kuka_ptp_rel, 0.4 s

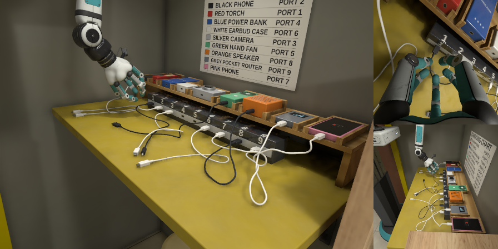R joints -28 66 124 26 -49 114, 490 139 78, 64 -3 -77, -27 -94 -19, 32, tips 0 -24 146, 23 -8 147, 14 19 146, -14 20 146, -23 -7 147. Torso joints 964. Base. Camera 27 -681 300, 62 71 -34, 77 -64 5

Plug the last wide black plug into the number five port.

PTP_REL {A1 10.12, A2 1.30, A3 4.05, A4 -21.65, A5 -6.48, A6 -5.69}
